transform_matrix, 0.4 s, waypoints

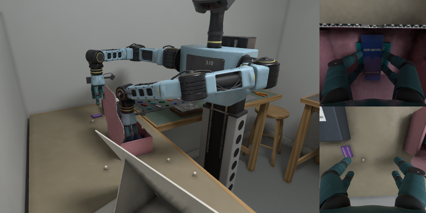R 398 -447 150, 0 0 -100, 26 97 0, 93, tips 19 -55 131, 19 54 131, -19 55 131, -19 -54 131. L 398 -181 32, 0 0 -100, 26 97 0, 39, tips 18 27 131, 19 -28 130, -19 -28 130, -19 27 131. Base. Camera 855 528 521, -63 -69 -37, -74 67 1
right matrix: -0.966 0.260 0.004 0.398 0.260 0.966 -0.001 -0.447 -0.004 0.000 -1.000 0.150; gripper: 0.093; thumb: 0.019 -0.055 0.131; index: 0.019 0.054 0.131; middle: -0.019 0.055 0.131; ring: -0.019 -0.054 0.131
left matrix: -0.966 0.260 0.000 0.398 0.260 0.966 0.002 -0.181 0.001 0.001 -1.000 0.032; gripper: 0.039; thumb: 0.018 0.027 0.131; index: 0.019 -0.028 0.130; middle: -0.019 -0.028 0.130; ring: -0.019 0.027 0.131
base: 0.000 0.000 0.000

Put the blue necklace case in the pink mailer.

right matrix: -0.966 0.260 0.004 0.398 0.260 0.966 -0.002 -0.447 -0.004 -0.001 -1.000 0.150; ring: -0.019 -0.055 0.131
left matrix: -0.966 0.260 0.000 0.399 0.260 0.966 0.001 -0.181 0.000 0.001 -1.000 0.031; gripper: 0.073; thumb: 0.018 0.047 0.131; index: 0.019 -0.043 0.130; middle: -0.019 -0.043 0.130; ring: -0.019 0.046 0.131
